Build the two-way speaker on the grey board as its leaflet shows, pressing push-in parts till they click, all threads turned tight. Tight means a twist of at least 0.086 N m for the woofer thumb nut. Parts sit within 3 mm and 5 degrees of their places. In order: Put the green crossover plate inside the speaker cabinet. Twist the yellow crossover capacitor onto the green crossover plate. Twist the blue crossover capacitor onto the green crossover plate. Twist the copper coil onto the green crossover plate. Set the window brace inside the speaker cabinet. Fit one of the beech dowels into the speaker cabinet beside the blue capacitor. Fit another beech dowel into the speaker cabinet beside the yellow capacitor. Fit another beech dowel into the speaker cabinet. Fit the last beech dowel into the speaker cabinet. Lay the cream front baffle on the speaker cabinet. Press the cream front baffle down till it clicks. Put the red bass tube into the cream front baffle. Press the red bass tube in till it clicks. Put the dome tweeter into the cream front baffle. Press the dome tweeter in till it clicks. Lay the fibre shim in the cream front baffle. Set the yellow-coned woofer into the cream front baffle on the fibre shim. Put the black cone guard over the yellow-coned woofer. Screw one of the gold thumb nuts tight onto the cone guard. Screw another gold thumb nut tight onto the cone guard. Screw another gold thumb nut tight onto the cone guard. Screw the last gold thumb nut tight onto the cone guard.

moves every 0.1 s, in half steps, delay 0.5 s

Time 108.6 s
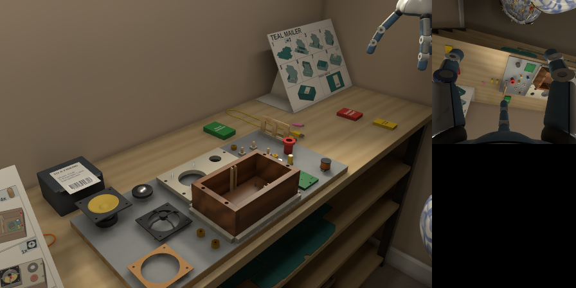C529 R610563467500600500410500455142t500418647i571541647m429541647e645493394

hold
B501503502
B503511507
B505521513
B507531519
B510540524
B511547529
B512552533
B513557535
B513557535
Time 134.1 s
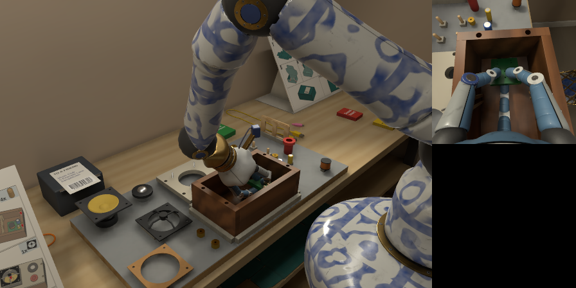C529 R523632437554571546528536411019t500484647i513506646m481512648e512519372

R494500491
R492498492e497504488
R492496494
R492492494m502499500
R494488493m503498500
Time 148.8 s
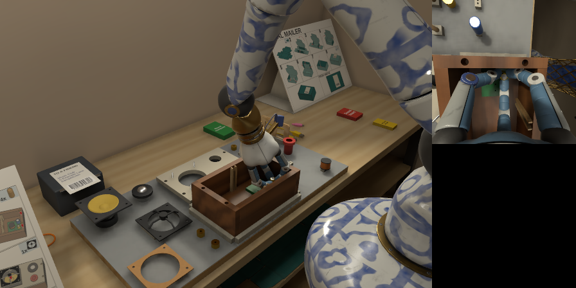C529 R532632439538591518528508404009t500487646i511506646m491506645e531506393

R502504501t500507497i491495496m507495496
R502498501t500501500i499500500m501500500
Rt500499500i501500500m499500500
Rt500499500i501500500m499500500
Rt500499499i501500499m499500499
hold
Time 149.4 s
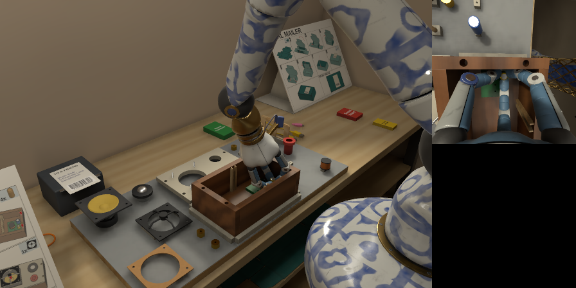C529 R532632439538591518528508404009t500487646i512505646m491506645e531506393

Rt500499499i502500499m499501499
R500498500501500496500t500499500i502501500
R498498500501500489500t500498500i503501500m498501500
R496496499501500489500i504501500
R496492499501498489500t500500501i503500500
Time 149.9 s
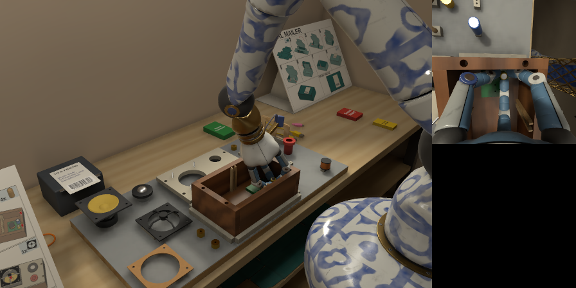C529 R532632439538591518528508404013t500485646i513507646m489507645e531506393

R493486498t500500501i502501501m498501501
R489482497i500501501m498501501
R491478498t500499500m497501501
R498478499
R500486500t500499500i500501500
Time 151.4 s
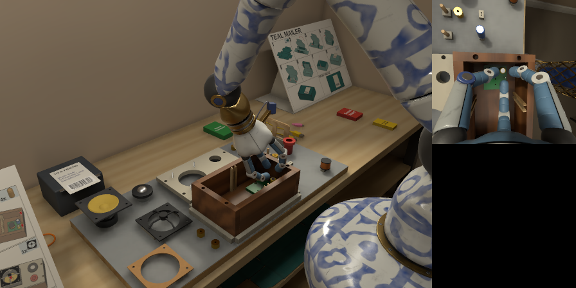C529 R530622438546587519529506404021t500482646i516510647m484509646e532503389

R511502520512562522500e509500510
R511502520509564518500e505502513
R509502518504564517500e506504517
R509504520504564517500
R509504520504564516500
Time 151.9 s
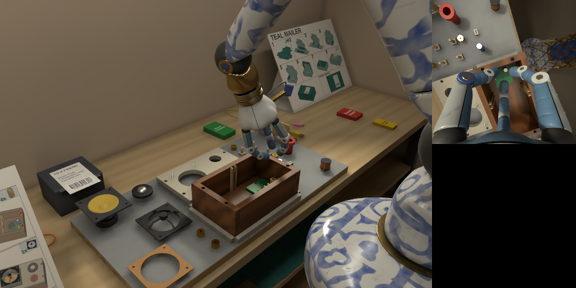C529 R531612442537592512489517402021t500482646i516510647m484509646e541496388

R509504518501564514500m499500500
R509504518499564513500
R511504520497564511500
R511504520494564510500
R511504518494564508500
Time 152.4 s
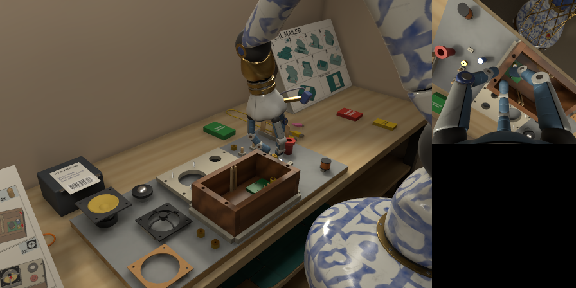C529 R534613447522598499428516433022t500481646i516510647m484509646e544497393

R511504518491566506500
R509504520489566505500t500499500i501500500
R509504520486564503500
R511504518486562501500e499522529
R511506518484562500500e497526530
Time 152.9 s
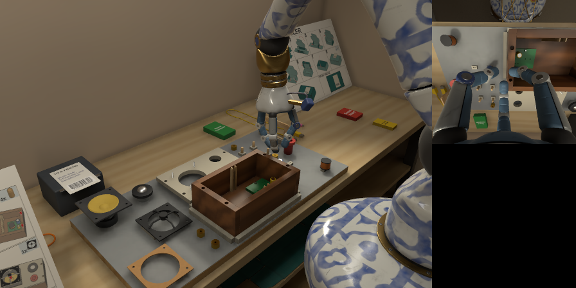C529 R536614452509599489402507482022t500481646i516510647m483509646e546499399

R509506520481564498500
R509504520481562498500
R511504518481562497500i500501500m499501500
R511508518478560493500
R509512518476558494500
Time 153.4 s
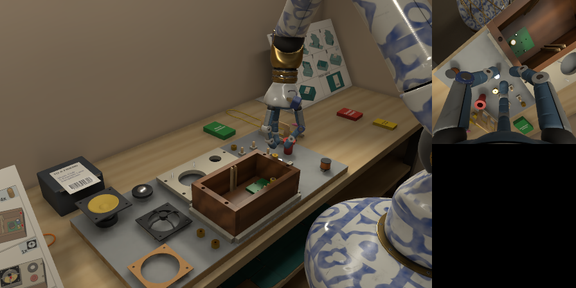C529 R538615456494597477410505542023t500480646i517510647m483509646e547504407

R508522517478550495500
R507532511484536496500t500499500i501500500
R503534505491520496500
R500528502
R500516498
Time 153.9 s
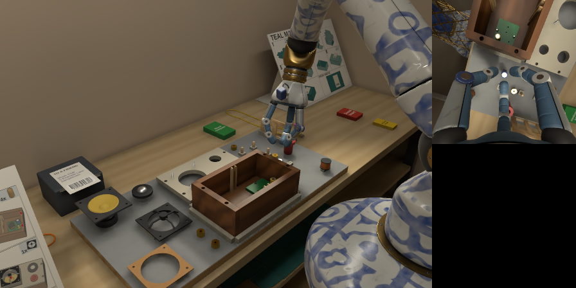C529 R540617462479591465454523586024t500480646i517510647m482510646e548515418

hold
hold
hold
R500510500
R502522500
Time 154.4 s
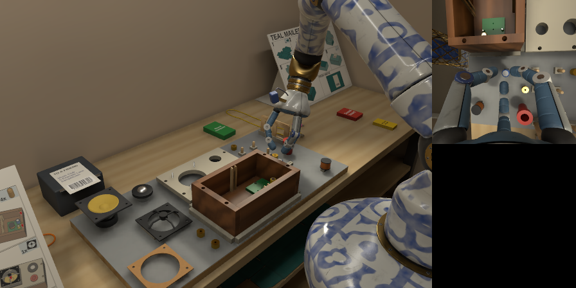C529 R541624464473588461476534591026t500479646i518510647m482510646e549521424

R502528500500498502500e495520512
R500528500
R500524500
R500516502
R500508500
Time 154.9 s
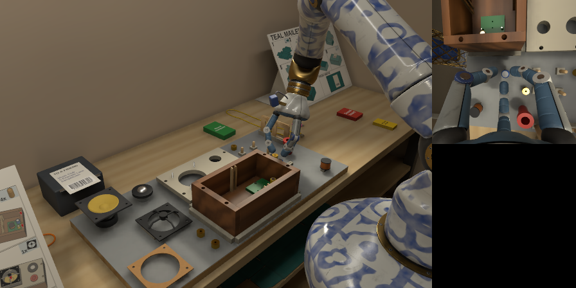C529 R541626464473588461475533591026t500479646i518510647m482510646e549521424

hold
hold
Rt500502500i497499500m502499500
Rt500505500i496497500m503498500
Ri496497500m503498500
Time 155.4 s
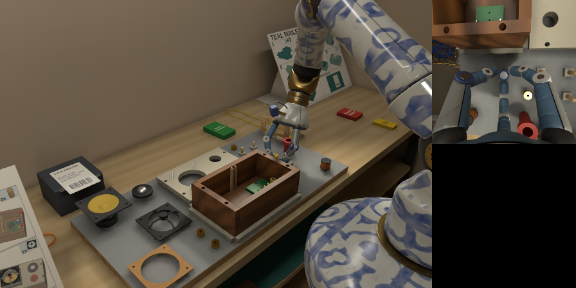C529 R541633464473588461474533591026t500479646i518510647m482510646e548526426

Rt500505500i495497500m504498500
Rt500505500i495497500m504498500
Rt500499500i500500499m504498500
Rt500503499i496498498m502499499
Rt500506497i491495495m506496496
Rt500507497
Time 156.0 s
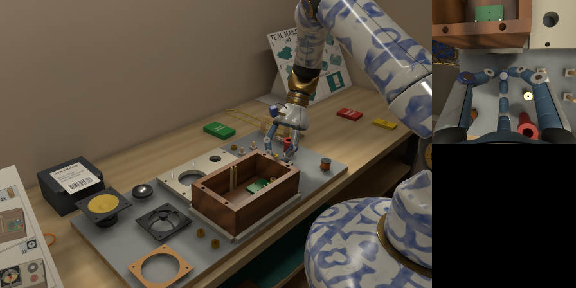C529 R541633464473588461474533591019t500483647i515509647m484509646e548526426

Rt500505498i493496497m504497498
hold
Rt500505498i494495497m505498498
hold
hold
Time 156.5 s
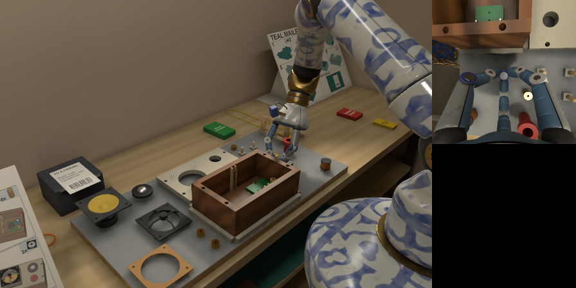C529 R541633464473588461474533591015t500484647i513508647m487508646e548526426

R500492500i493495496
R500480500t500506497m506497497
R500450500
R500424500502496501500
R496422493512478505500i493494496
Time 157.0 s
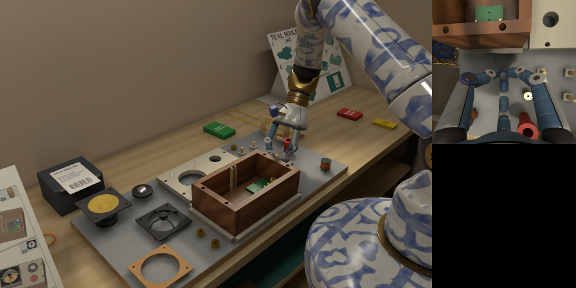C529 R541633464473588461474533591015t500484647i513508647m487508646e548526426

R490434486523458509500t500506497i492494495m507496496
R487454482529444509500
R487474482531440509500i492494496e494456452
R487486482531436507500
R487490481528436504500
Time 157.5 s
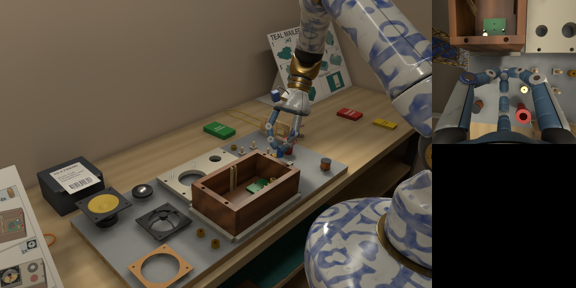C529 R541619463474589463468528590015t500485646i513508647m487508646e549516420

R487492481527434502500
R487494481527434500500
R487496481524434498500
R487496481521432495500
R487496481521434493500
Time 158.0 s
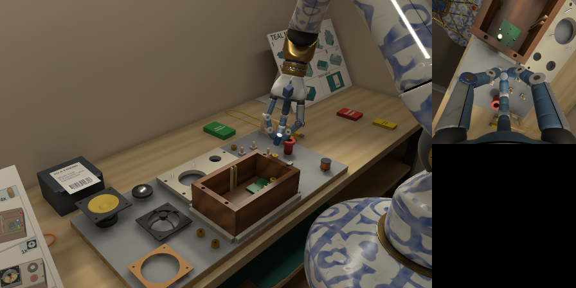C529 R538611459484596478421502562015t500485646i514508647m487507646e549503407

R487498481520434491500
R489498480518432489500
R487498481515434486500
R487498481515434484500
R487498481514434482500
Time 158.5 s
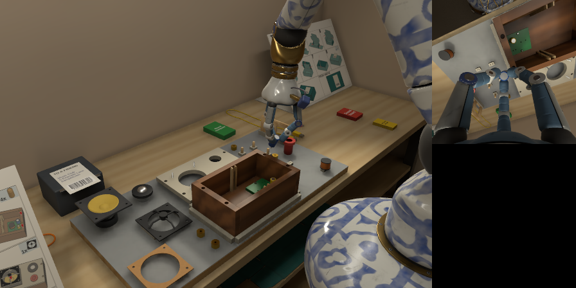C529 R535610454496600494400496502015t500485646i514508647m487507646e551496397

R487498481512434481500e486494466
R487498481511434477500
R487498481510434475500
R487498481508436473500
R487500481505436470500
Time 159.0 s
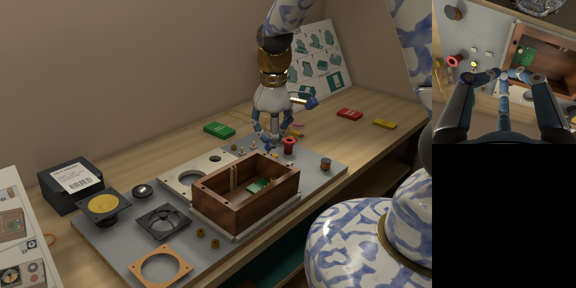C529 R532610450507599509416511447015t500485646i514508647m487507646e551493390

R487500482504436468500
R489506482502438467500
R489516482503444468500
R493540489501462477500
R497562497501480487500
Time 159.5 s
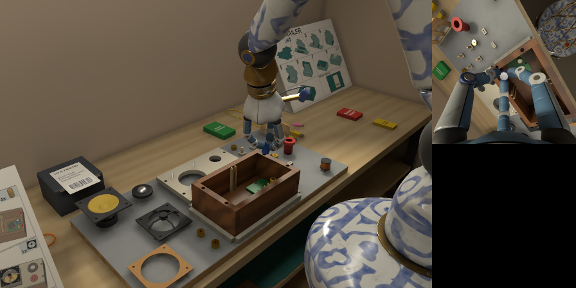C529 R528610444520594528475532409015t500485646i514508647m487507646e546491380

R501558504
R503542503t500507497i492493496m505496497
R503524503
R503516503e484512502
R501508504e490506500
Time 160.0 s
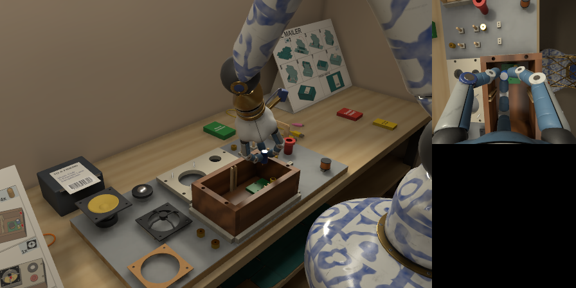C529 R526616442527588539522534408015t500485646i514508647m487507646e539494377

Re496502501
hold
hold
R503506503502502500500
R504514507502504500500
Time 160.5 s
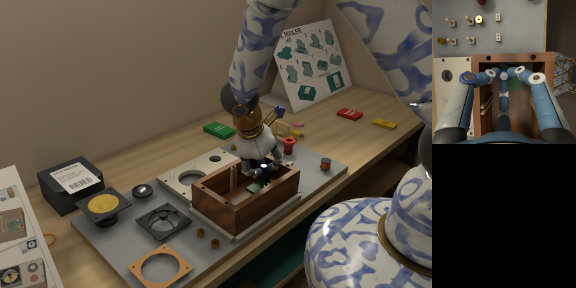C529 R527625443527588540524534409015t500485646i514507647m487507646e530501379

R504516507502504500500
R503512505
R501506504502500500500
hold
hold
hold
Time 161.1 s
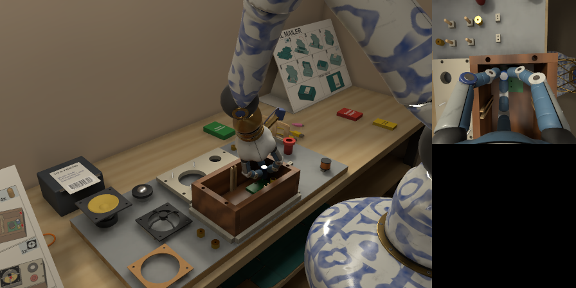C529 R527626443528587540523535409015t500485646i514507647m487507646e528503380

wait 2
R500502500
hold
R500502500
R500502500
R500504500
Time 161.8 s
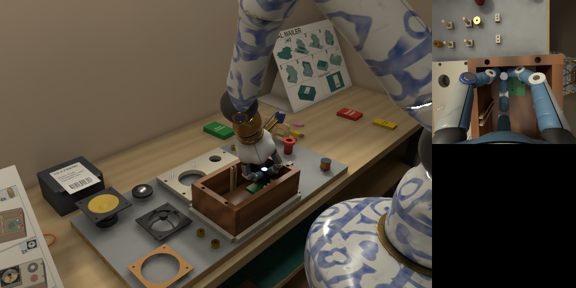C529 R527628444529587541522536409015t500485646i514507647m487507646e526504380

R500504500
R500504500498498500500m505498498
R500506500497498503500
R500504502497498503500
R500500500500500500500
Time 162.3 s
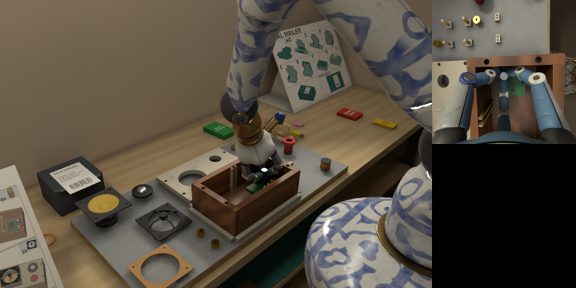C529 R527629444529587541522536409014t500484646i514507647m487507646e526505380

hold
hold
hold
hold
hold
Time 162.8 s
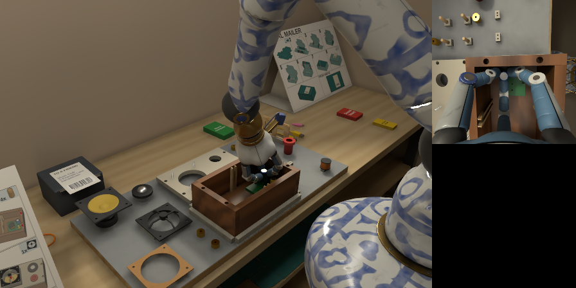C529 R527629444528587540523535409015t500484646i514507647m487507646e526505381

R500500500502500500500t501509496i489492494m507496497
R500502500502502500500t501513494i484489490m513493493
R500504502500504502500t501514493i483488489m514492492
R500504502497502503500t501514493
R500504502496498501500t501515493
R503506503494496501500t501514493i482489489
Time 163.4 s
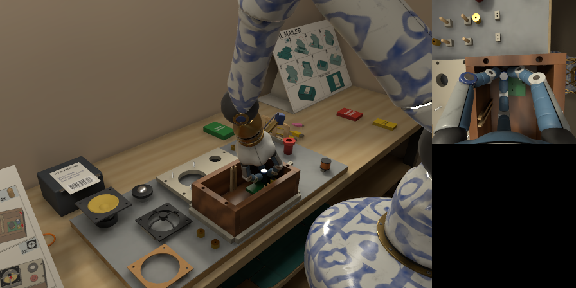C529 R527629444528587540523535409015t500484646i514507647m487507646e526505380

R503508503495496503500
R503510503
R500510502
R500510502
R502510501
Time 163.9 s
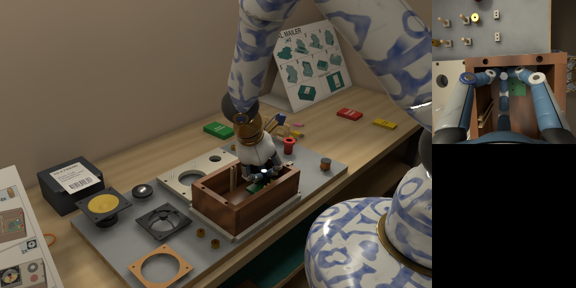C529 R527630444527588539522534409013t500485646i514507646m488507645e527504382

hold
hold
R500504502t501511494i486492492m509495495
R500500502t500504499i495497498m503498499
R500500502t500499500i501500500m499500500
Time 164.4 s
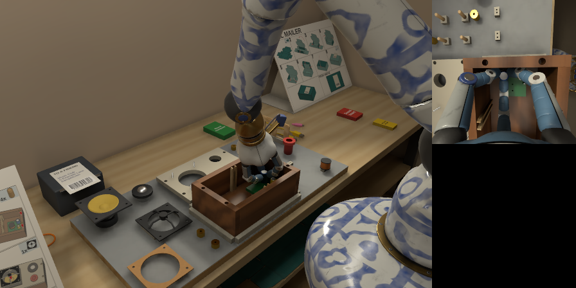C529 R527631445525589538522533408013t500485646i514506646m488506645e527505383

Rt500499500i501500500m499500500
Rt500498500i502500500m499501500
Ri501500500m499501500
Rt500498500i502501500m498501500
R500498500503500497500
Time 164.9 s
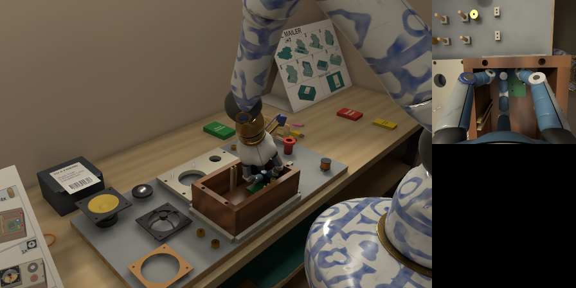C529 R527631445525589538522533408016t500483647i515507647m487506645e528505383

R500498500509500496500i503501500
R500498498513500495500
R497496497513500495500
R497494497511500495500t500499500i502501500m499501500
R499490494509500496500
R498486492i500502500m498502501
R496482491m498502501
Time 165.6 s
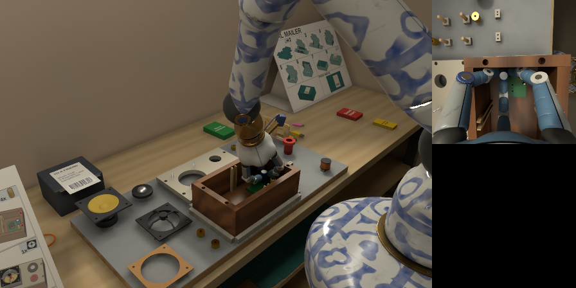C529 R527631445527587542523536410021t500480647i517508647m485508645e524506379

R498478492m498502501
R499478496
R500486500
hold
hold
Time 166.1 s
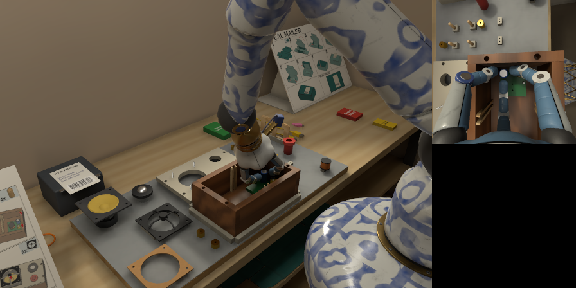C529 R527628443530582548524542413024t500479647i519510647m484509646e522506372

hold
R498484499
R497466497500502500500
R502444500501508506500
R512432505503518514500t500499500m499501500
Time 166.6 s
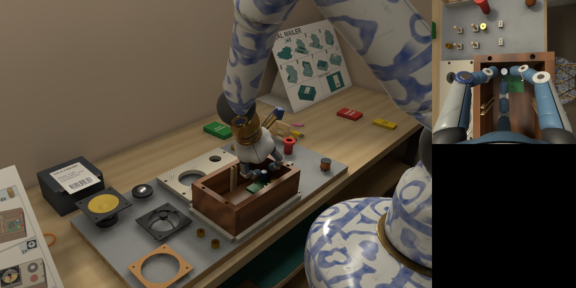C529 R526624443530582548524542413025t500479647i518510647m482510646e524504372

R524452513504534524500
R531482517504550534500
R534500521503558536500
R536508520503558536500t500499500i501501500m499500500
R536510520502560534500
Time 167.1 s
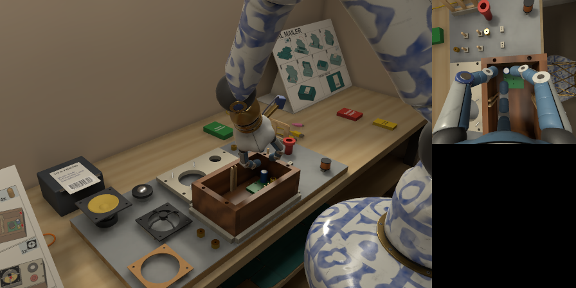C529 R527613443529583547516544412026t500479647i518510647m482510646e534496371

R538510520500562533500
R536510520499560531500e520498532
R536510520499560531500e520500532
R538510520497564530500i501500500
R538510520495564528500
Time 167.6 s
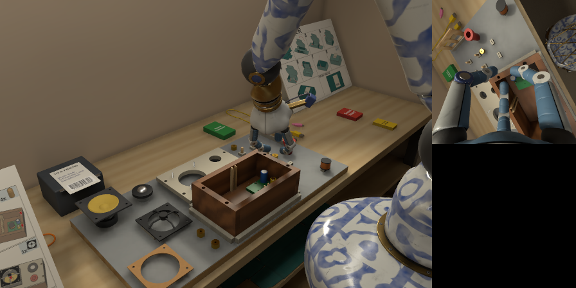C529 R536612447522591536456542421028t500478647i519511647m481511646e542492378

R535510518494562524500
R533510519493562522500t500499500i501501500m499501500
R535512518493566522500
R538510520491566521500t500499500
R538510520490564517500
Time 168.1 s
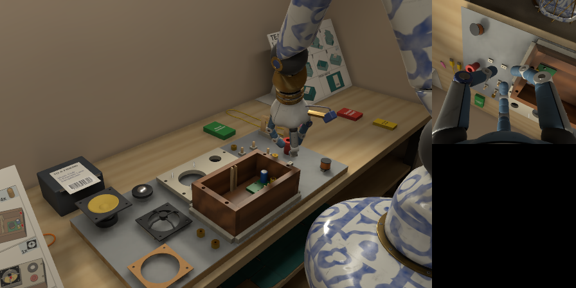C529 R545615452514596525413524457029t500478647i519511647m481511646e547492385

R536510520490566517500
R535512518487564515500e507518537
R538512520487566514500t500499500m499500500
R536512520484566510500
R536510520484566510500
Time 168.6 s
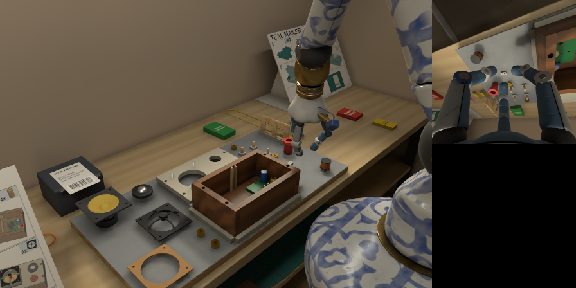C529 R556619457504599510403502523031t500477647i521512647m480512646e555494398

R535510518483564508500
R535512518483562506500t500499500i501501500m499501500
R531514517484556504500
R526514514486546501500
R514520507492526500500
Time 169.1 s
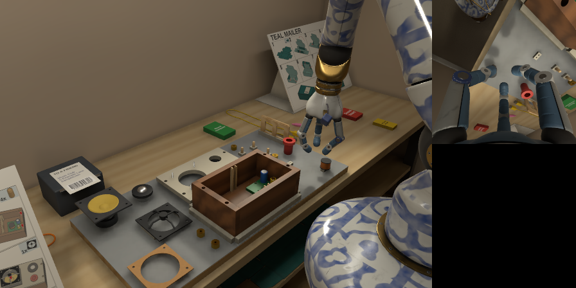C529 R565622462494600497435498576032t500476647i521512647m479512646e557501409

R505524503496510501500
R502516500
hold
hold
hold
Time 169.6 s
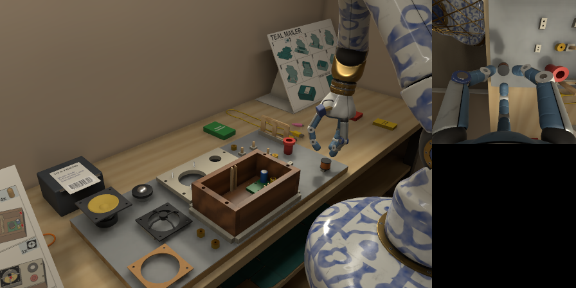C529 R572625466488599488475508596034t500475647i521513647m478513647e559507417

R500512500502500500500
R500526500
R500530500
R500524500
hold
R500502500
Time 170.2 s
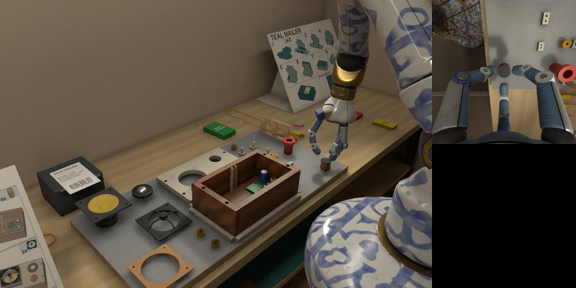C529 R573628466487598487477509597034t500475647i522513647m478513647e559510420

R500500500
Rt500505500i496497500m504498500
hold
Rt500505500i495497500m504498500
Rt500505500i495497500m504497500
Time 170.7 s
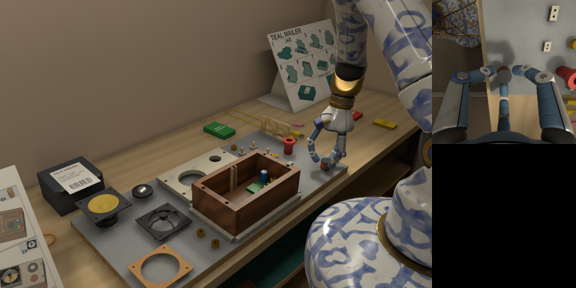C529 R573634466487598488477509597034t500475647i522513647m478513647e559513422

Rt500501500i499500500m504497500
Rt500502499i497498499m501499499
Rt500505497i493496496m505497497
Rt500506497i492495496m505497497
hold
Ri494496497m506497497
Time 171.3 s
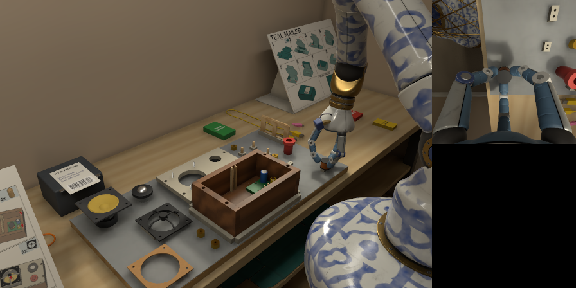C529 R573634466487598488477509597025t500480647i518510647m482511647e559513422

hold
hold
R500490500502498500500t500508497i490494495m510494495
R498482499502492501500t500512495i485492492m515491492
R485476491504472501500t500513495i484491492m516491492
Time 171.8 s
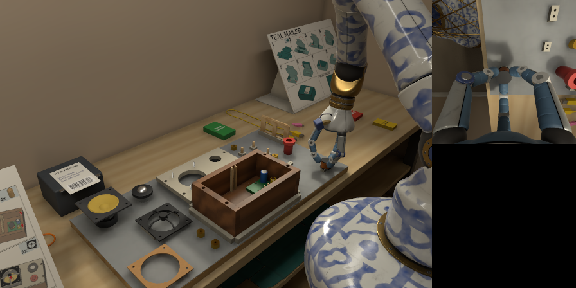C529 R573634466487598488477509597024t500481646i517510647m482510646e559513422

R473472482509450502500e490470467
R464472478513436501500t500510496i487494494m515491493
R461472477513430501500t500511494i485493492m517490491
R462474478510430500500t500513494i483492491m519489490
R464474478510430500500t500514493i481491490m521488488
